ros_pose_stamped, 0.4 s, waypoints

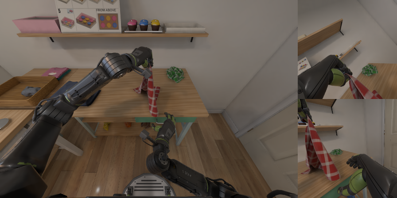R 397 -59 962, 78 24 -58, 50 -80 35, 78, tips 15 0 124, 21 94 126, 4 93 125, -13 93 122, -28 93 108. L 573 -5 1192, 58 -30 -76, -64 41 -65, 0, tips 13 -43 123, 22 -48 125, 5 -49 126, -12 -47 122, -28 -49 109. Base. Head 0 46. Camera 103 1 1429, 70 0 -72, 0 -100 0
right_pose: {position: {x: 0.3974, y: -0.0590, z: 0.9622}, orientation: {x: 0.829, y: 0.317, z: 0.459, w: 0.032}}
right_gripper: {position: 0.0779}
right_thumb: {thumb_x: 0.0150, thumb_y: 0.0003, thumb_z: 0.1243}
right_index: {index_x: 0.0213, index_y: 0.0935, index_z: 0.1255}
right_middle: {middle_x: 0.0039, middle_y: 0.0929, middle_z: 0.1254}
right_ring: {ring_x: -0.0127, ring_y: 0.0935, ring_z: 0.1217}
right_little: {little_x: -0.0276, little_y: 0.0932, little_z: 0.1078}
left_pose: {position: {x: 0.5731, y: -0.0053, z: 1.1917}, orientation: {x: -0.461, y: 0.817, z: -0.290, w: 0.189}}
left_gripper: {position: 0.0000}
left_thumb: {thumb_x: 0.0133, thumb_y: -0.0429, thumb_z: 0.1234}
left_index: {index_x: 0.0220, index_y: -0.0484, index_z: 0.1251}
left_middle: {middle_x: 0.0046, middle_y: -0.0489, middle_z: 0.1263}
left_ring: {ring_x: -0.0122, ring_y: -0.0474, ring_z: 0.1219}
left_little: {little_x: -0.0277, little_y: -0.0492, little_z: 0.1094}
base: {forward: 0.0000, left: 0.0000, turn_left: 0.000}
head: {pan: 0.001, tilt: 0.799}

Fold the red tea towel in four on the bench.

right_gripper: {position: 0.0778}
right_thumb: {thumb_x: 0.0150, thumb_y: 0.0004, thumb_z: 0.1244}
right_index: {index_x: 0.0212, index_y: 0.0937, index_z: 0.1255}
right_middle: {middle_x: 0.0040, middle_y: 0.0931, middle_z: 0.1254}
right_ring: {ring_x: -0.0126, ring_y: 0.0937, ring_z: 0.1217}
right_little: {little_x: -0.0279, little_y: 0.0951, little_z: 0.1075}
left_pose: {position: {x: 0.5745, y: -0.0084, z: 1.1913}, orientation: {x: -0.403, y: 0.874, z: -0.229, w: 0.145}}
left_thumb: {thumb_x: 0.0197, thumb_y: -0.0735, thumb_z: 0.1069}
left_index: {index_x: 0.0184, index_y: -0.0301, index_z: 0.1165}
left_middle: {middle_x: 0.0050, middle_y: -0.0370, middle_z: 0.1196}
left_ring: {ring_x: -0.0122, ring_y: -0.0476, ring_z: 0.1219}
left_little: {little_x: -0.0277, little_y: -0.0494, little_z: 0.1094}
